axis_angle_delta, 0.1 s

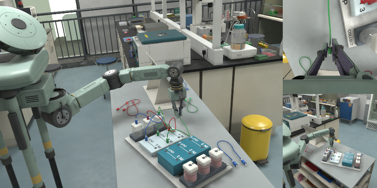R 839 51 69, 4 0 -100, -100 -9 -4, 11. Base. Camera 527 -1152 750, 9 91 -41, 99 -14 -8

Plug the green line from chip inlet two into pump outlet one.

position: -0.2 -0.4 6.3; rotation: -0.09 -0.46 0.88 10.7; gripper: 0.9
base: 0.0 0.0 0.0
